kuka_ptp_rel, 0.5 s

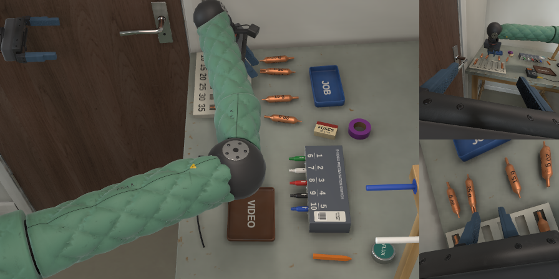R joints 84 30 -88 79 -124 93 108, 983 -206 65, 30 -38 -88, -84 -53 -6, 34. L joints 55 73 -61 138 22 -19 -128, 651 181 227, 69 -71 -13, -72 -68 -11, 110. Torso joints 677. Camera 89 -907 1144, 45 46 -77, 63 -77 -9

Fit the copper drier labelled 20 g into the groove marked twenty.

R: PTP_REL {A1 0.70, A2 9.32, A3 -2.67, A4 7.80, A5 -1.42, A6 3.24, A7 3.01}
L: PTP_REL {A1 0.51, A2 0.08, A3 -0.19, A4 -0.01, A5 0.57, A6 0.02, A7 -0.21}
SET_torso({t1 -2.9})
